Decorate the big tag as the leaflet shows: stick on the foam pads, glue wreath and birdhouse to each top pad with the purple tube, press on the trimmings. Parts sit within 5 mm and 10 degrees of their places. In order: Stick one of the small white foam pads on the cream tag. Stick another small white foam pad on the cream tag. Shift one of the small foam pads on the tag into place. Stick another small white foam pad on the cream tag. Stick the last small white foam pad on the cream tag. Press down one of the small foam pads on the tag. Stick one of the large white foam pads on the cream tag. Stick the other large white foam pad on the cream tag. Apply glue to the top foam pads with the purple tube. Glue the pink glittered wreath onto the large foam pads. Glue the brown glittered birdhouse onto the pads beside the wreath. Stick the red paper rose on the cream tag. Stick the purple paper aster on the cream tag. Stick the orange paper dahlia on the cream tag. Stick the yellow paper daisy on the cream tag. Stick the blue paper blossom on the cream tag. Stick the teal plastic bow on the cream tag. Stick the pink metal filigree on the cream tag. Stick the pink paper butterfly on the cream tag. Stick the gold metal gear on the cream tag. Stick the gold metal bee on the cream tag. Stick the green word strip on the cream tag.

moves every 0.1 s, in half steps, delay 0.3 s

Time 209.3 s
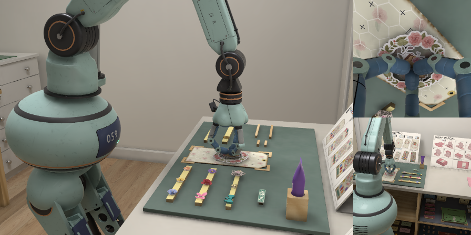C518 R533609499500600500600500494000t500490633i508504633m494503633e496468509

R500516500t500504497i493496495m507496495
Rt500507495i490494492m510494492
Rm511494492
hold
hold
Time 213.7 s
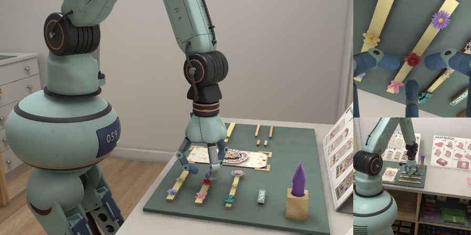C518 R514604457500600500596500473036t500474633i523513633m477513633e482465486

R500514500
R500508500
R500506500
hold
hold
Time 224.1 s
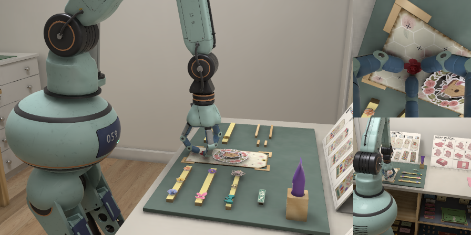C518 R516609504500600500596500473028t500478632i520512633m481511632e492463510

hold
hold
R502492500t500505500i496497500m504497500
R502486500
R502490500t500504500i495498500m505498500
R504498502t500503500i495498500m505498500
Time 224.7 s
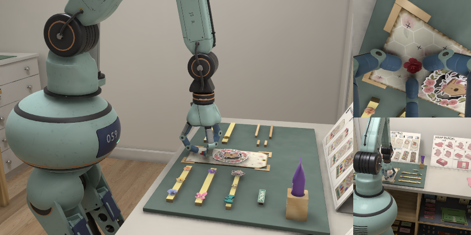C518 R516608504500600500596500473028t500478632i519511633m481511633e491462511

Rt500503500i495498500m505498500
R504500500t500504500i496497500m505497500
R504500500t500504500i495497500m505497500
R504502500t500504500i495497500m505497500
Rt500504500i495497500m505497500
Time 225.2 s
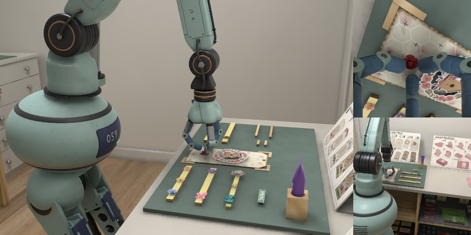C518 R517607504500600500596500473013t500485633i512507633m489507633e491461511

Rt500504500i495497499m505497499
R500504500t500505500i495497499
R500508500t500505500i496498499
R500512500t500505500m503499499
R500514500t500502499i495498497m505498497
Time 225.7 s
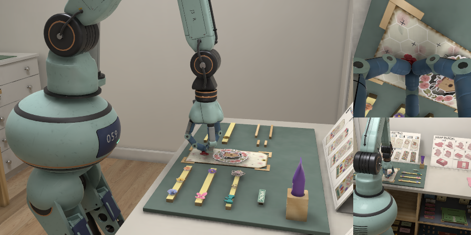C518 R517608504500600500596500473000t500491633i507504634m494503634e491462511

Rt500504497i492495494m508495494
R500514500t500506495i489494491m511493491
Rt500506496i489494492m511494492
R500512500m511494493
hold
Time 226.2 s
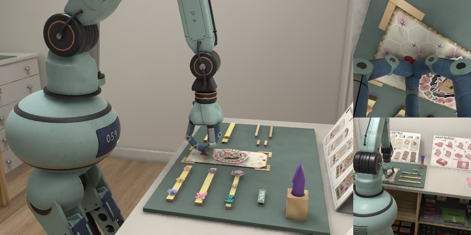C518 R517608504500600500596500473000t500493631i506503632m494503632e492463511

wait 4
R500504500t500504498i492496494m508495495
R500498500t500495500i501501498m499501498
R500494500t500486501i512507500m488507500
R500490498t500483503i515509501m484510501
R499484492500498500500t500488502i513508501
R500478484500494500500t500495500
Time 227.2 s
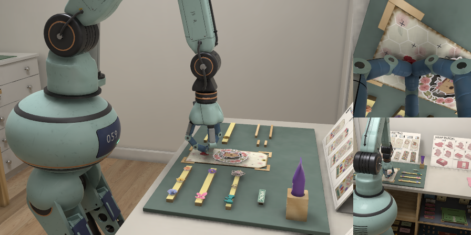C518 R517608504500600500596500473012t500483632i512506632m489506631e491462511

R501476466500484500500
R503478445500474500500
R502484436500468502500
R503488431498468500500
R503492433498468500500
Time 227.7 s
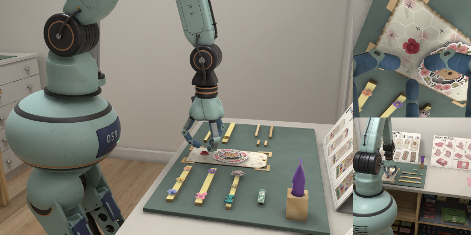C518 R517602495500600500599500488034t500475632i522513632m478513633e487459508

R501494434500468500500
R502502436500470500500
R502506440498472500500
R502510456498480500500
R502512476498490500500
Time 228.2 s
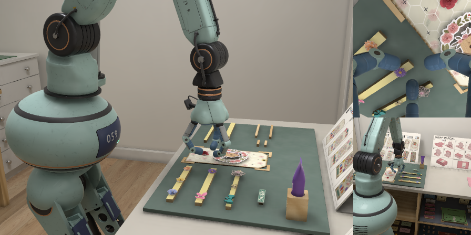C518 R518600478500600501599500515034t500475632i522513632m478513633e484460498

R501510490
R500504500500498500500
hold
hold
R500506500
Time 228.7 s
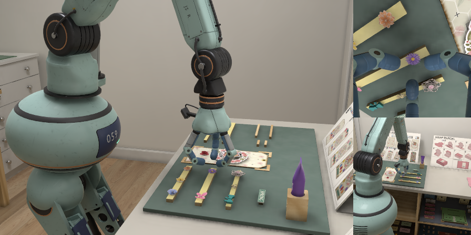C518 R518603472500600500597500525034t500475632i522513632m478513633e485462494

R500514500500498500500
R500520500
R502522500500498500500
R502518500
R500512500
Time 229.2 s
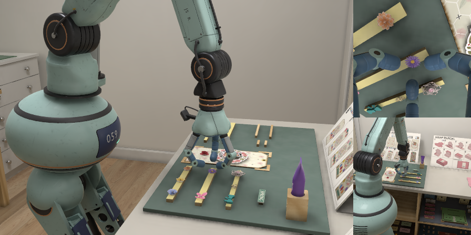C518 R518605472500600500597500526034t500475632i522513632m478513633e487464494

R500508500
R500506500
hold
hold
hold
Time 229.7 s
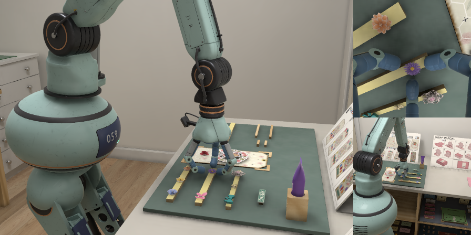C518 R518609472500600500596500526034t500475632i522513632m478513633e488467493

Rt500506500i496498500m505497500
hold
Rt500505500i496498500
Rt500503500i496497500m505497499
Rt500503500i496497500m505497500
Rt500503500i496497500
Rt500504500i496498500m500499500
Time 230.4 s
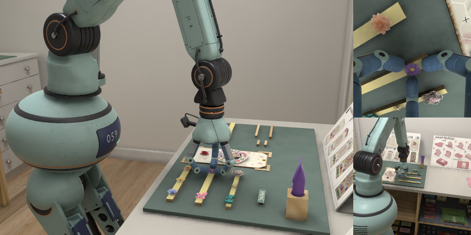C518 R518609472500600500596500526022t500482633i517510632m484510633e488467493

Rt500504500i496498500m499500499
Rt500504500i500501500
Rt500500499i498498498m504498498
Rt500500498i497498498m505497498
Rt500501498m506497498
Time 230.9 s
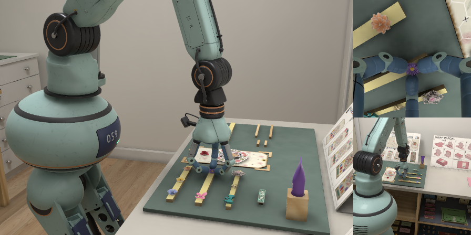C518 R518609472500600500596500526015t500486633i513508633m485509633e488467493

Rm504498499
hold
hold
R500498500
R500494502
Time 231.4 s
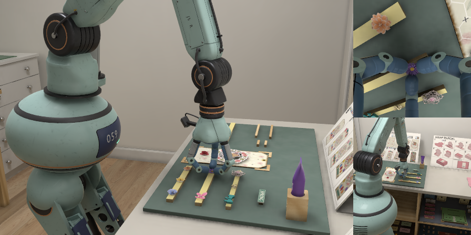C518 R518609472500600500596500526015t500485632i513507632m486508633e488467493

R499484506
R500476516
R498476540
R497480567
R498494579
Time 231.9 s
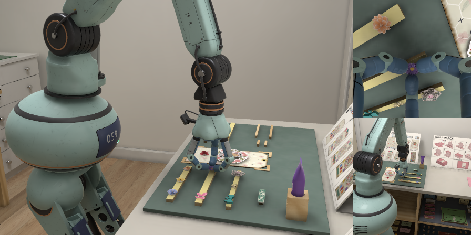C518 R518605474500600500596500526014t500485632i513507633m486508633e487464494

R497510573
R499520548
R498522524
R499514508
R500504502
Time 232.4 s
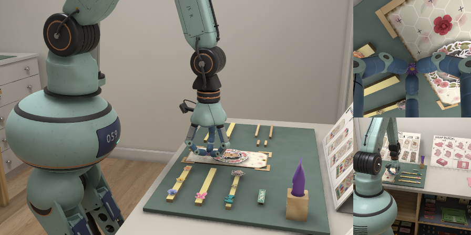C518 R518605491500600500596500526014t500485632i513507633m486508633e488461504

hold
hold
R500504500500502500500
R500508500500504500500
R500512500
R500512500500502500500
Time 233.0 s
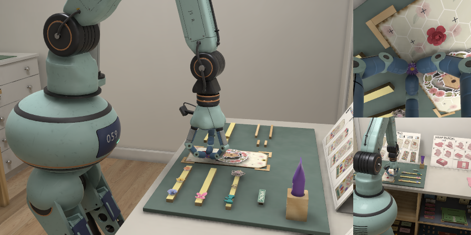C518 R518607492500600500596500526014t500485632i513507633m486508633e490463504

R500510500
R502506500
R500504500
hold
R500502500
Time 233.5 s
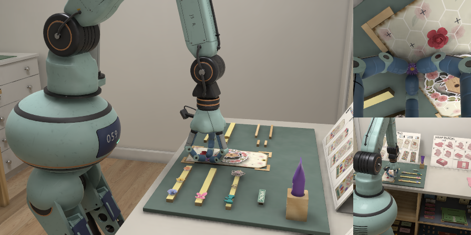C518 R518610492500600500597500524014t500485632i513507633m486508633e492465503

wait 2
Rt500501500i498500499m502499499
Rt500499500i499500500m501500500
Rt500498500i502501500m498501500
Rt500495500i504502500m496502500
Rt500496500
hold
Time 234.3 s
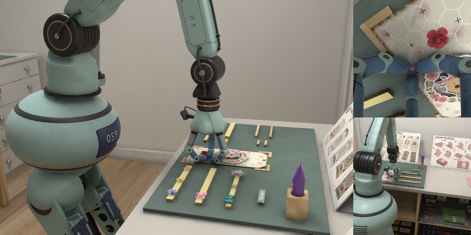C518 R518610492500600500597500524015t500485632i513507632m486508633e492465503

Rt500499500i501501500
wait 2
R500498500i500501500
R500494500
R498492500
R500492500
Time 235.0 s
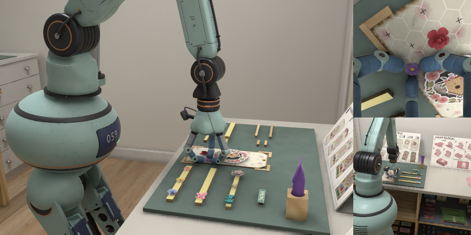C518 R518610492500600500597500524024t500480632i517509632m482510633e492465503

R500492500
R500494500
hold
hold
R502500500t500505500i496497500m505497499
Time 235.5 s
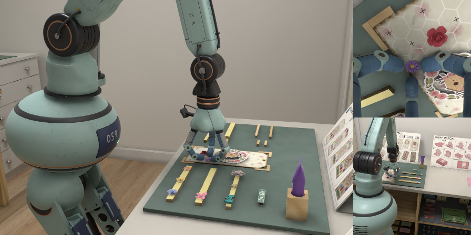C518 R518608492500600500597500524024t500480632i517510633m482510633e490463504

R506500501
R506502501i496497500m505498500
R504502502t500504500i496498500m504498500
R504502502i496498500m504498500
R504502504t500504500i496498500m504497500
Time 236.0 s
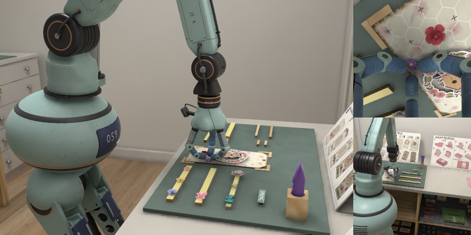C518 R519608492500600500597500524014t500485632i513507633m487507633e491464504

Rt500504500i495498500m504497500
Rt500504500i495497500m504498500
R500504500t500504500i495497500m505498500
R500508500t500504501m504498500
R500512500t500501500i498499499m502499499
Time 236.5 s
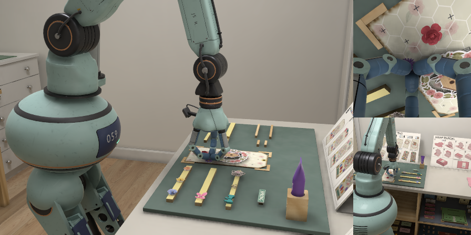C518 R519609493500600500597500524001t500491632i507504633m492504633e491464504

R500518500t500504497i494497496m506497496
Rt500506495i491495493m509495493
R500518500t500507496i489494493m511494493
hold
R500514500
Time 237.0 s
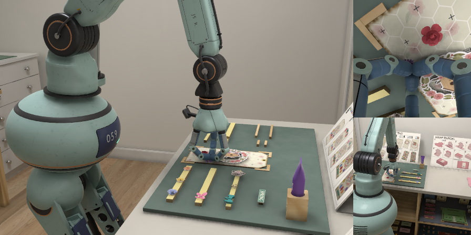C518 R519609493500600500597500524000t500493631i506503631m494503631e492465504

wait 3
R500506500t500504498i493496495m507496495
R500498500t500496500i502501499m499501499
R500494500t500486503i512507501m489507501
R500488498t500484502i515509501m486509501
R496482496500496500500i512507502
R491480493500490500500
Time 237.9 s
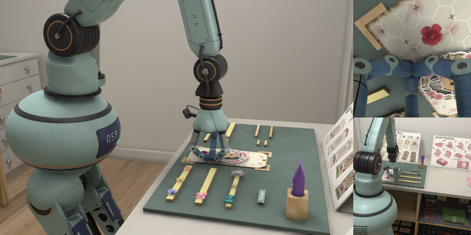C518 R519609493500600500597500524012t500484632i511507631m488506631e491464504

R487480487500480500500
R482482482500470500500
R480486478500466500500
R478488478500466500500
R478490478498466500500
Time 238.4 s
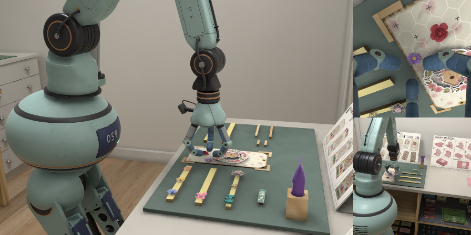C518 R517604490500600500592500538031t500476633i520512633m480512633e487460504

R478492478498466502500
R478492476500466502500
R478494476500466500500
R476496476500466500500
R478498478500466500500
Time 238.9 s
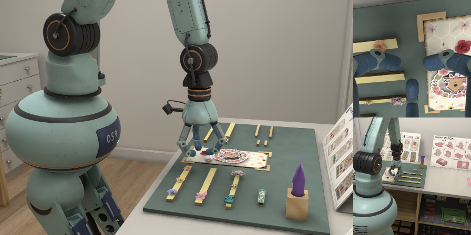C518 R511601484500600500575500566032t500476633i520512633m479512633e483457500

R478502478500466500500
R478506478498468500500
R482510482498474500500
R487512487500482502500
R493508495
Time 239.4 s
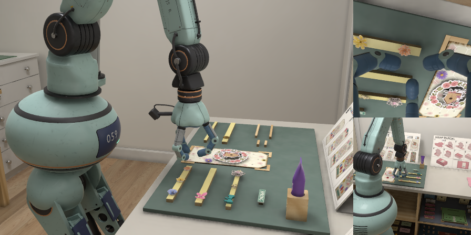C518 R504601477500600500548500587032t500476633i520512633m479512633e480457496

hold
hold
R500508500
R500516500
R502520500
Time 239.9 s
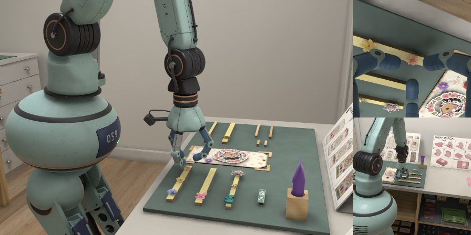C518 R503603476500600500544500590032t500476633i520512633m479512633e480458495

R500520502
R500516502
R500512500
R500508500
R500506500
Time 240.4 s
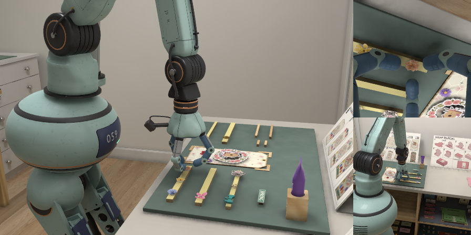C518 R503608476500600500544500590032t500476633i520512633m479512633e483461493

hold
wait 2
Rt500506500i496497500m504497500
hold
Rt500505500i495497500m504497500
Rt500504500i495498500m505498500
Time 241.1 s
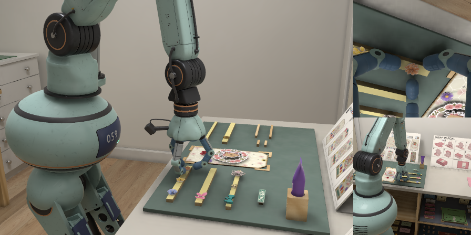C518 R503609476500600500544500590030t500477633i520511633m480512633e484462492

Rt500503500i495498500m505498500
Rt500504500i495497500m505498500
Rt500504500i495497500m504497500
Rt500504500i500499500m500500499
Rt500500499i498499498m503499498
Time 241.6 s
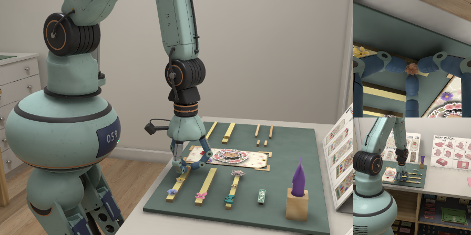C518 R503609476500600500544500590014t500485633i513507633m487508633e484462492

Rt500501498i496498497m504498497
hold
Ri497498498
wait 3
R500498500
R500494500
R503484506
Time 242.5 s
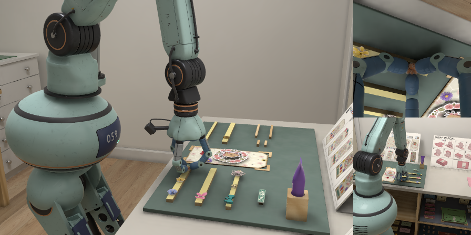C518 R503608477500600500544500590012t500486633i512507632m487507632e484462492

R508476517
R518474544
R531478569
R536492581
R534508577
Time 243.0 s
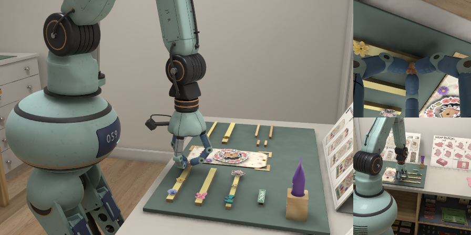C518 R505604481500600500544500590012t500485633i512506632m488507632e482459497

R523518552
R513520527
R505514510
hold
hold
